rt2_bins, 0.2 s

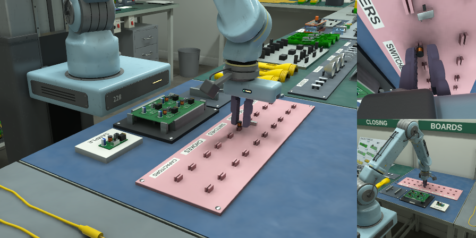R 554 -98 24, 0 0 -100, 100 -1 0, 13. Base. Camera 841 -764 319, -50 78 -38, 84 54 0

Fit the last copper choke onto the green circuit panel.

0 128 128 128 128 128 128 254 128 128 128
